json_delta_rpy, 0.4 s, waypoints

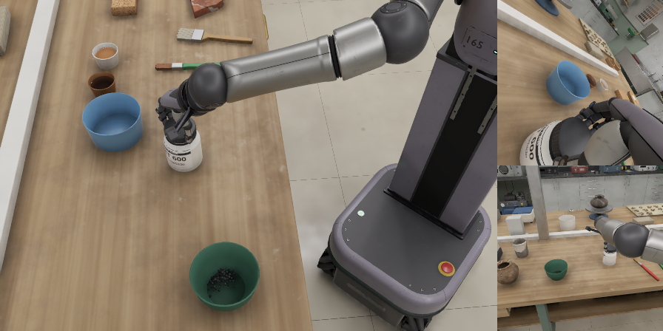R 543 -380 100, 1 -1 -100, -12 -99 1, 52, tips 13 7 104, 19 70 105, 3 72 104, -11 67 102. Camera 959 157 865, -46 -39 -80, -65 76 -1

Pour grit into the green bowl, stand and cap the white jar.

{"arm": {"position": {"x": 0.0, "y": 0.0, "z": -6.0}, "rotation": {"roll": 0.3, "pitch": 0.6, "yaw": 0.3}, "grip": 0.47, "thumb": {"thumb_x": 2.8, "thumb_y": 35.7, "thumb_z": -8.0}, "index": {"index_x": -1.1, "index_y": -19.6, "index_z": -2.7}, "middle": {"middle_x": 0.5, "middle_y": -11.9, "middle_z": -1.4}, "ring": {"ring_x": 1.0, "ring_y": -5.7, "ring_z": -0.9}}}
